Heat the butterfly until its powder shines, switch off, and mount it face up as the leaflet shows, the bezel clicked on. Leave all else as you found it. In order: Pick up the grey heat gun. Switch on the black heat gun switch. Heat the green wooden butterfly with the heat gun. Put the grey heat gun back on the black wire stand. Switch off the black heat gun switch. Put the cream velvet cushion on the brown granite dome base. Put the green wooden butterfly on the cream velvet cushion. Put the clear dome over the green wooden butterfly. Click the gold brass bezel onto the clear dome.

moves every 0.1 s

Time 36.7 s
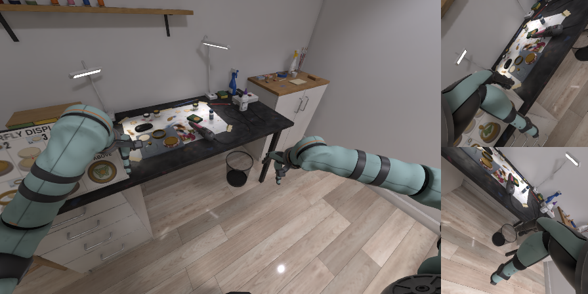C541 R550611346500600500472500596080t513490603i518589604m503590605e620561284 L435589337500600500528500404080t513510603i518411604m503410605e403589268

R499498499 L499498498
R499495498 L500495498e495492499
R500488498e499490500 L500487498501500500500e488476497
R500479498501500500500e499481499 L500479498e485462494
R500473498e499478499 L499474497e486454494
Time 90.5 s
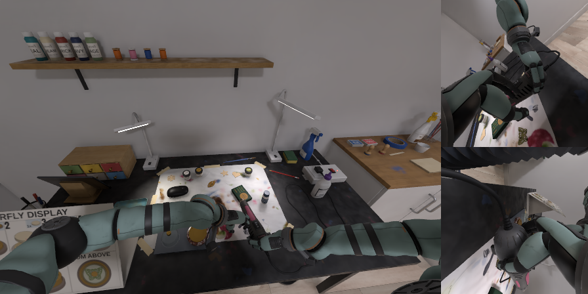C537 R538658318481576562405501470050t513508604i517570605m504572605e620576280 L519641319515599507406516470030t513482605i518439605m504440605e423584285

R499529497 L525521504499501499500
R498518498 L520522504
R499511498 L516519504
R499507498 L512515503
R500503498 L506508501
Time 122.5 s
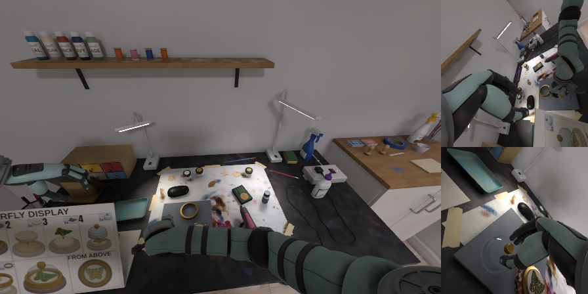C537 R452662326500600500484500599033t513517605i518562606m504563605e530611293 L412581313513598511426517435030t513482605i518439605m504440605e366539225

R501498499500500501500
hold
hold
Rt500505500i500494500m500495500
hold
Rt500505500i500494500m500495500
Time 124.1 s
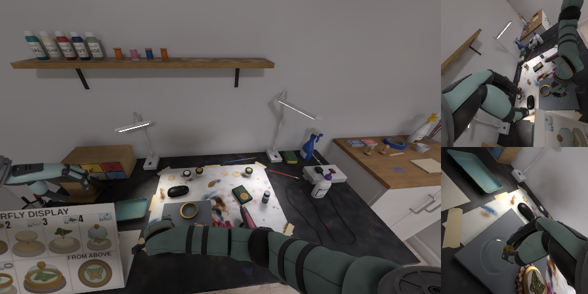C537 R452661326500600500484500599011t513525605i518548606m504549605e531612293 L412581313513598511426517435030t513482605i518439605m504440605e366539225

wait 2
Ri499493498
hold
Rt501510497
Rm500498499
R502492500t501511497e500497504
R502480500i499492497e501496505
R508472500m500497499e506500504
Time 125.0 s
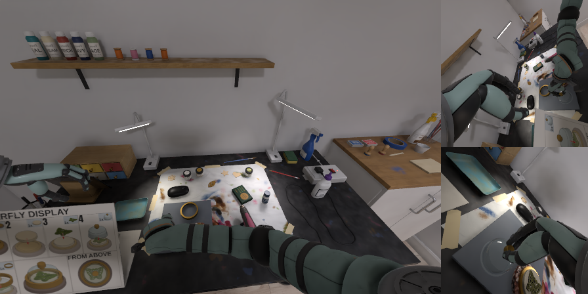C537 R452658326500600500484500599010t513526604i518549606m504550605e531611294 L412581313513598511426517435030t513482605i518439605m504440605e366539225

R520471502t502511497e517504504
R532479504t502512497i499491497e527507504
R541490506e536507503
R546497507e540506502
R545499507e540504501
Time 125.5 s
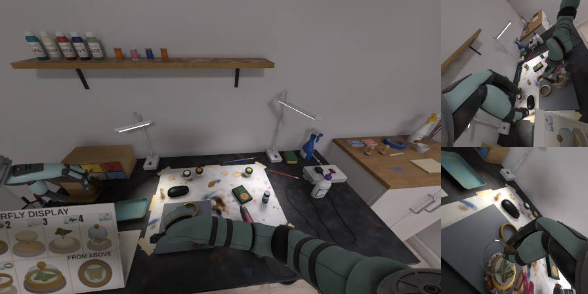C537 R469649328499600500484500599010t513526605i518549606m503550605e548614296 L412581313513598511426517435030t513482605i518439605m504440605e366539225

R535503505e532502500
R521509502e518501500
R509510501
R503505500
hold
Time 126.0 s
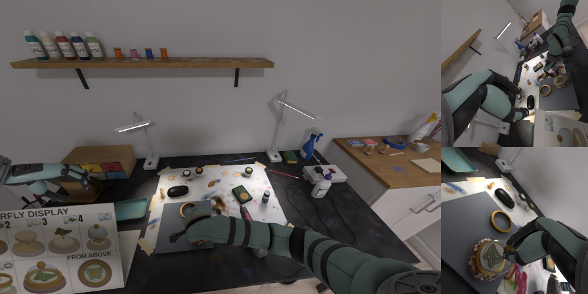C537 R479653330500600500484500599010t513526605i518549606m503550605e557615295 L412581313513598511426517435030t513482605i518439605m504440605e366539225

hold
hold
R502499499502500502500
R502499499503500504500
R502500499504500504500
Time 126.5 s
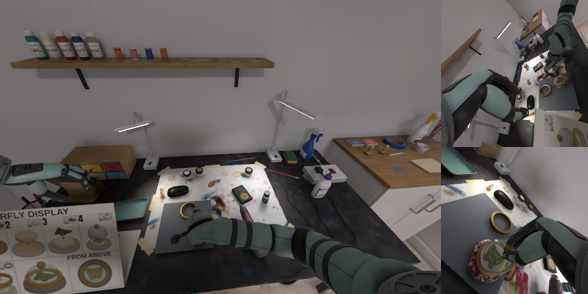C537 R479653330496600503484496599010t513526605i518549606m503550605e559615295 L412581313513598511426517435030t513482605i518439605m504440605e366539225

R502501498503500504500
R502500498502500503500
hold
hold
R501499500
R500500500
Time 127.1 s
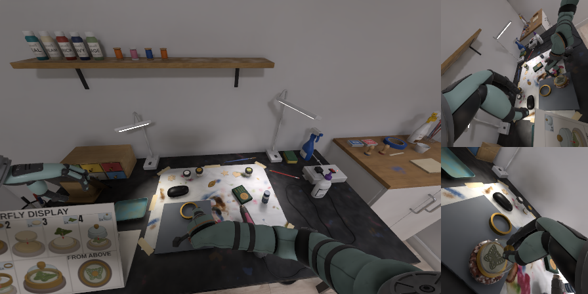C537 R479654329493600506484493598010t513526605i518549606m503550605e561615294 L412581313513598511426517435030t513482605i518439605m504440605e366539225

R500501500
R501503500
R501503500
R501503499t503512497
R501503499
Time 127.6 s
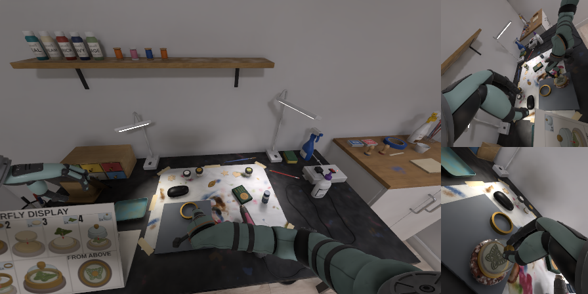C537 R479656330493600506484493598010t513526605i518549606m503550605e561615294 L412581313513598511426517435030t513482605i518439605m504440605e366539225

R501503499
R501502500
R501501499
R501498499
hold
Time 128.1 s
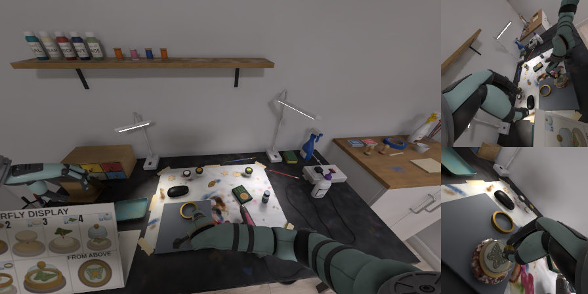C537 R479657330493600506484493598010t514527605i518549606m503550605e561616294 L412581313513598511426517435030t513482605i518439605m504440605e366539225

R501499500
hold
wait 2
Rt501510497i500491497
R501498499t500504499i500496499m500499500
Rt500499500i500501500m500501500
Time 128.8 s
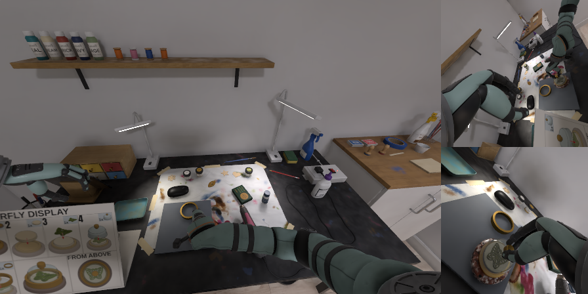C537 R479657330493600506484493598011t513526605i518549606m503550605e561616294 L412581313513598511426517435030t513482605i518439605m504440605e366539225

R501495500t500499500
R501486501t500498500i499502500m500502500
R499477504500501500500t500498500i499502500m500503500
R491481518499504499500t500496500i500505500m500505500
R483489532497507497500t500492500i500511499m500510500e469488516
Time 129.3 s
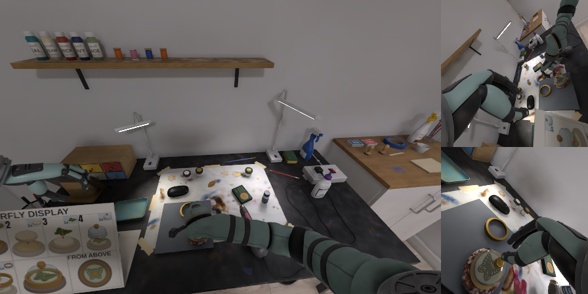C537 R476650336495600504488495599019t513522605i517553606m503554605e557615296 L412581313513598511426517435030t513482605i518439605m504440605e366539225

R480495539497508497500t500487500i500515499m500514500e463483519
R480499540497508497500t500484499i500517499m500517500e463481516
R483505534498507498500t500482500i500518500m500518500e465481513
R487511526499506498500t500481500i500518500m500518500
R494515515t500482499i500515500m500518500
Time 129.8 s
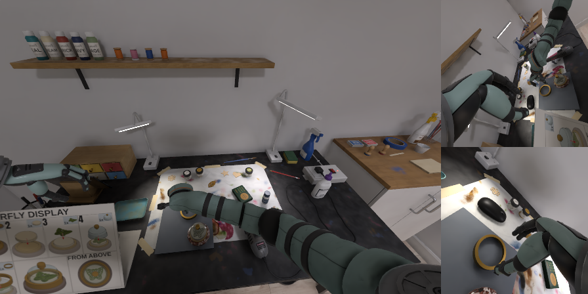C537 R467653353501600499501501600069t513498605i518580606m503580606e539606303 L412581312513598511426517435030t513482605i518439605m504440605e366539225

R499515505i500512498
R501510500
hold
hold
hold
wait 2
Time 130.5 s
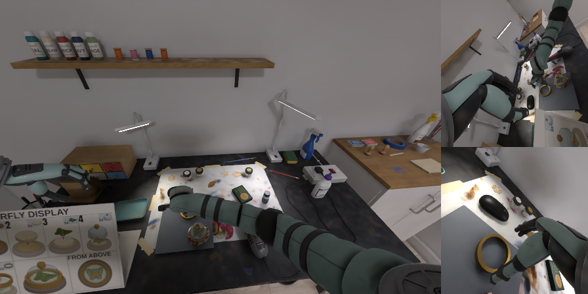C537 R467657354500600500501500600080t513489603i518589604m503589606e537605303 L412581313513598511426517435030t513482605i518439605m504440605e366539225

R501509500500501501500
R500520502
R500523502
R500521501
R500517500
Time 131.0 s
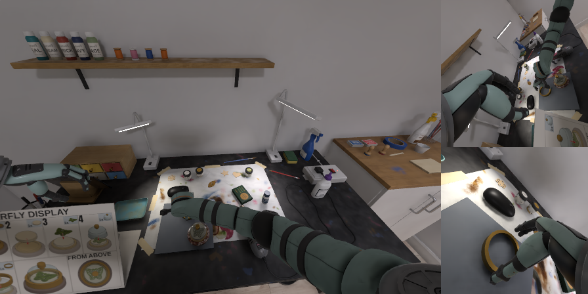C537 R466667355500600500502500600080t513489603i518589604m503589606e533606301 L412581313513598511426517435030t513482605i518439605m504440605e366539225

R502512500
R502505499
hold
hold
hold
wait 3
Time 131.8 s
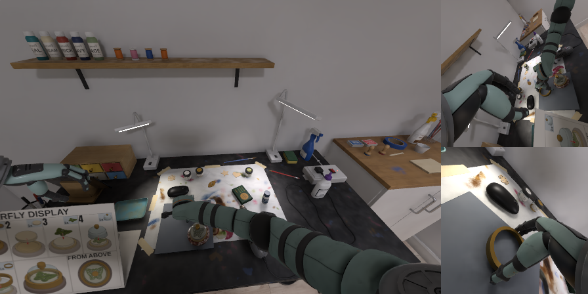C537 R467671355500600500502500600080t513490603i518589604m503589606e532606301 L412581313513598511426517435030t513482605i518439605m504440605e366539225

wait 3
Rt500507501i500493501m500498499
Rt500510501i500491501m500496499
Ri500492501m500496500
Rt499502501i500499501m500494501
Rm500494500
Rt500506501i500494501m500499500
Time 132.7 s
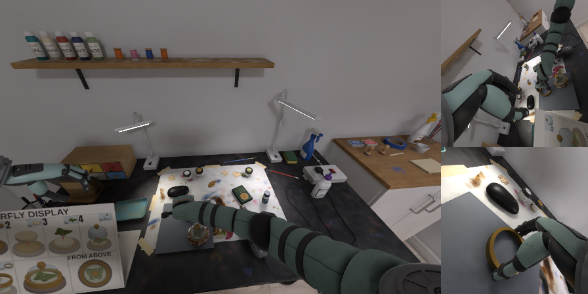C537 R467671355500600500502500600079t513493604i518585605m503584605e532606301 L412581313513598511426517435030t513482605i518439605m504440605e366539225

Rt501513501i500491501
Rt501517501i500490501m500499500
Rm500497500
Ri499489502
hold
hold
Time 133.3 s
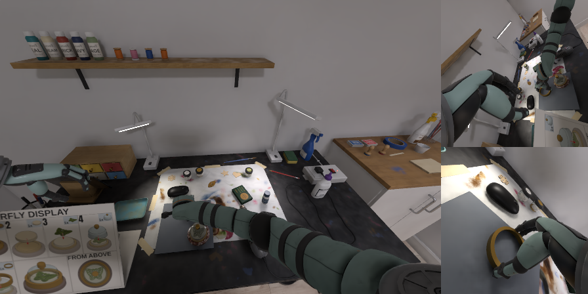C537 R467671355500600500502500600076t513497604i518585605m503585605e532606301 L412581313513598511426517435030t513482605i518439605m504440605e366539225

R501484499
R501468499e509496508
R501457500e510494510
R503453497e509497508
R510461484e515506500
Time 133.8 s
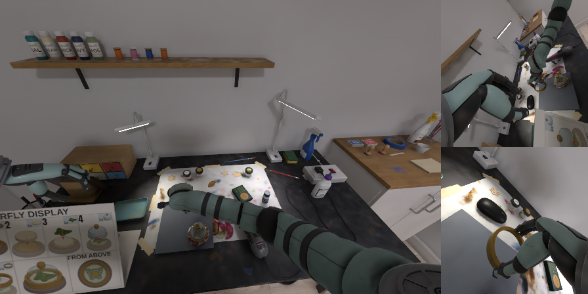C537 R467654354499600500502500600076t513497604i518585605m503585605e537605304 L412581312513598511426517435030t513482605i518439605m504440605e366539225

R517473469
R522486460
R524496456
R523504459e520521477
R519510465e517515481
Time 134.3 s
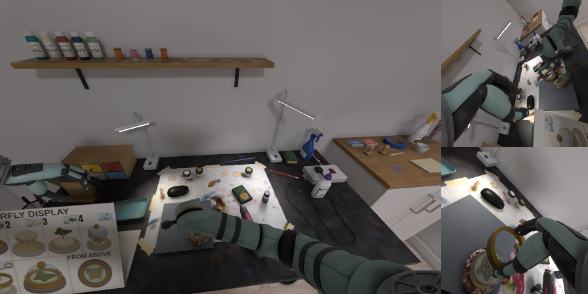C537 R478649333499600501501499600076t513497604i518585605m503585605e550616294 L412581313513598511426517435030t513482605i518439605m504440605e366539225

R511516479e511508489
R504518492
R502512498
Rt499513502m501496501
hold
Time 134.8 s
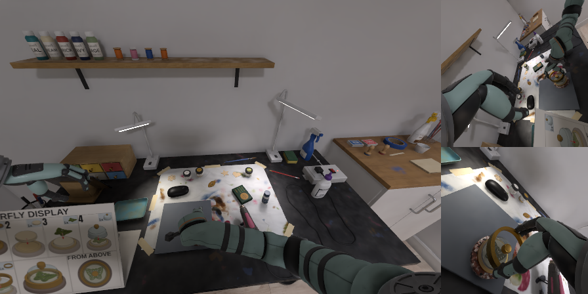C537 R480655329500600500502500600076t513496604i518585605m503585605e553618290 L412581313513598511426517435030t513482605i518439605m504440605e366539225

hold
R500507500
R500516500
R501516500
R501513500t502514501
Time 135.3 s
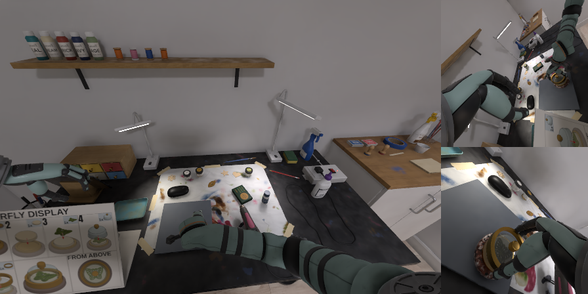C537 R479661329500600500502500600076t512496604i518585605m504585606e553618290 L412581313513598511426517435030t513482605i518439605m504440605e366539225

R501511499
R501510499
R501509499500500500500
R501507499e499498504
R501504500
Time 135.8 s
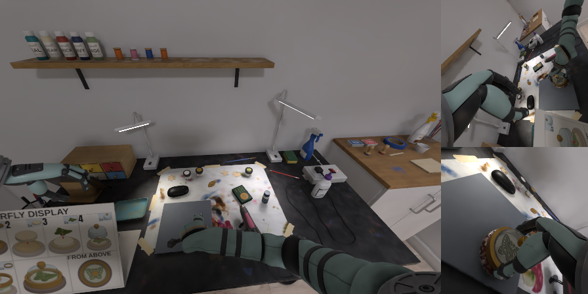C537 R479667329500600500502500600076t513496604i518585605m504585606e553618291 L412581313513598511426517435030t513482605i518439605m504440605e366539225

hold
hold
R501498499
Rt501519501i499487501m500495500
Rt502534499i499477501m500490500
R501499499t503550492i499466499m500483499
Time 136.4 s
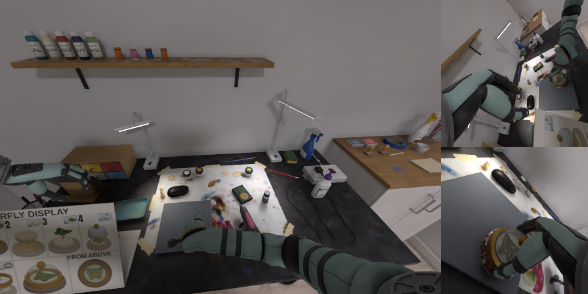C537 R479667329500600500502500600075t513496604i518584605m503584605e553618291 L412581313513598511426517435030t513482605i518439605m504440605e366539225

R501501499t503552490i499465498
R501503499m501483499
R501504500
R502506500
R502507499
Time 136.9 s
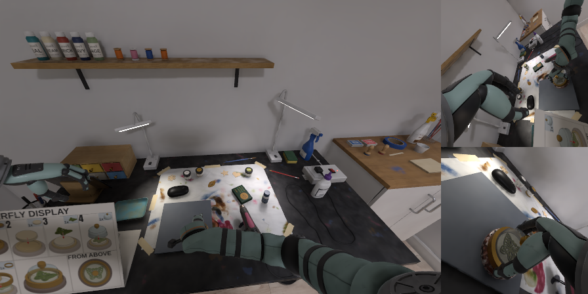C537 R479668330499600500502500600073t513497604i518583605m503584605e553618292 L412581313513598512426517435030t513482605i518439605m504440605e366539226

R502509499
R502511500
R502512500
R502512499
R502513499
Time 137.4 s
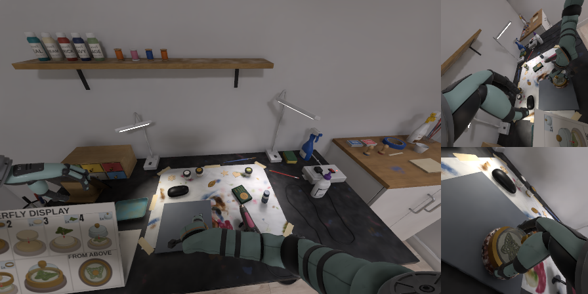C537 R479669331499600501502499600073t513497604i518583605m503584605e552618292 L412581313513598512426518435030t513482605i518439605m504440605e366539227

R502513500
R501500501500500500500
R501499500499500500500
hold
hold
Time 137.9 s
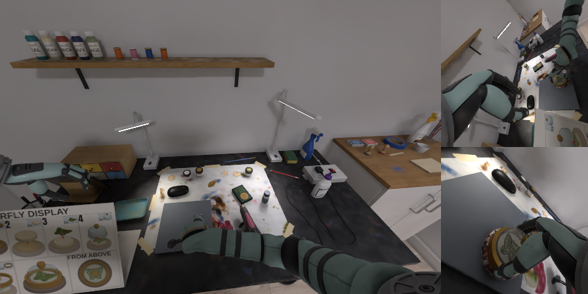C537 R479668330499600501502499600073t513497604i518583605m503583605e553618291 L412581313513598511426517435030t513482605i518439605m504440605e366539225

hold
hold
R502499499 L501499500
R502497499
R502496499
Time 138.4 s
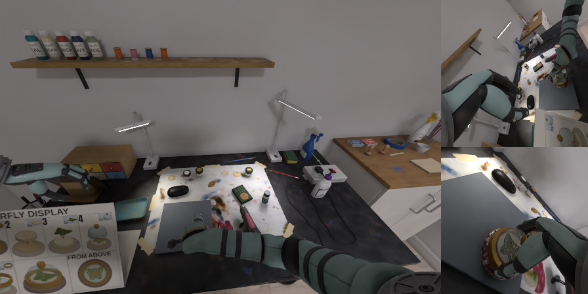C537 R479668329499600501502499600073t513498604i519583605m503584605e553618290 L412581313513598511426517435030t513482605i518439605m504440605e366539225

R502496499499500500500
hold
hold
hold
hold
